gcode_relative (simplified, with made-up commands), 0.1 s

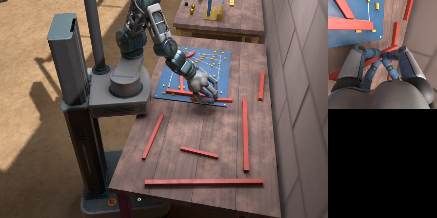R 458 -85 77, 68 -16 -72, 33 -81 49, 11, tips 0 -20 155, 9 0 150, 0 10 151, -19 0 156. Base. Camera 100 -1155 980, 9 74 -66, 99 -12 0

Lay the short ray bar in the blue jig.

G91 G1 X1.3 Y11.4 Z1.2 A-0.1 B0.0 C4.1 S0.0
